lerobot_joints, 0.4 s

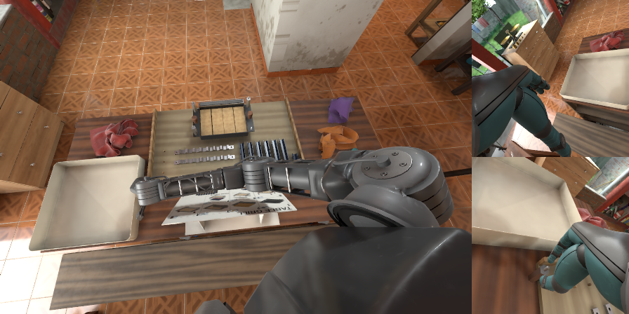R joints 35 -3 -55 67 3 -62 41, 567 95 916, -1 -1 -100, 96 27 -1, 15, tips 15 26 124, 15 68 125, 6 43 74, -10 41 66. L joints 1 66 37 120 72 -98 15, 422 476 1322, 0 0 -100, -100 0 0, 96, tips 15 12 123, 21 -106 124, 4 -106 125, -13 -107 122. Torso joints 599. Base. Head -50 68. Camera 197 -44 1658, 24 -29 -93, -77 -64 0
{"right_j1.pos": 34.6, "right_j2.pos": -2.6, "right_j3.pos": -55.0, "right_j4.pos": 67.2, "right_j5.pos": 3.3, "right_j6.pos": -61.6, "right_j7.pos": 40.7, "right_grip.pos": 15, "right_thumb_x.pos": 14.8, "right_thumb_y.pos": 25.6, "right_thumb_z.pos": 123.9, "right_index_x.pos": 14.8, "right_index_y.pos": 67.6, "right_index_z.pos": 125.2, "right_middle_x.pos": 6.1, "right_middle_y.pos": 43.1, "right_middle_z.pos": 74.1, "right_ring_x.pos": -9.7, "right_ring_y.pos": 40.6, "right_ring_z.pos": 65.8, "left_j1.pos": 1.3, "left_j2.pos": 65.7, "left_j3.pos": 36.6, "left_j4.pos": 120.5, "left_j5.pos": 72.3, "left_j6.pos": -98.4, "left_j7.pos": 14.6, "left_grip.pos": 100, "left_thumb_x.pos": 15.0, "left_thumb_y.pos": 12.0, "left_thumb_z.pos": 123.1, "left_index_x.pos": 21.1, "left_index_y.pos": -105.6, "left_index_z.pos": 124.2, "left_middle_x.pos": 4.0, "left_middle_y.pos": -106.2, "left_middle_z.pos": 125.3, "left_ring_x.pos": -12.6, "left_ring_y.pos": -106.9, "left_ring_z.pos": 121.5, "t1.pos": 598.7, "forward.pos": 0.0, "left.pos": 0.0, "turn_left.pos": 0.0, "pan.pos": -50.1, "tilt.pos": 68.0}

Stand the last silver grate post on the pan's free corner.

{"right_j1.pos": 36.7, "right_j2.pos": -1.5, "right_j3.pos": -59.9, "right_j4.pos": 64.2, "right_j5.pos": 5.6, "right_j6.pos": -58.6, "right_j7.pos": 44.6, "right_grip.pos": 16, "right_thumb_x.pos": 14.9, "right_thumb_y.pos": 25.3, "right_thumb_z.pos": 124.0, "right_index_x.pos": 14.4, "right_index_y.pos": 67.4, "right_index_z.pos": 125.2, "right_middle_x.pos": 6.0, "right_middle_y.pos": 43.3, "right_middle_z.pos": 74.3, "right_ring_x.pos": -9.7, "right_ring_y.pos": 40.6, "right_ring_z.pos": 65.9, "left_j1.pos": 1.3, "left_j2.pos": 65.7, "left_j3.pos": 36.6, "left_j4.pos": 120.5, "left_j5.pos": 72.3, "left_j6.pos": -98.5, "left_j7.pos": 14.6, "left_grip.pos": 100, "left_thumb_x.pos": 15.0, "left_thumb_y.pos": 12.0, "left_thumb_z.pos": 123.1, "left_index_x.pos": 21.1, "left_index_y.pos": -105.6, "left_index_z.pos": 124.2, "left_middle_x.pos": 4.0, "left_middle_y.pos": -106.2, "left_middle_z.pos": 125.3, "left_ring_x.pos": -12.6, "left_ring_y.pos": -106.9, "left_ring_z.pos": 121.5, "t1.pos": 598.8, "forward.pos": 0.0, "left.pos": 0.0, "turn_left.pos": 0.0, "pan.pos": -50.0, "tilt.pos": 68.0}
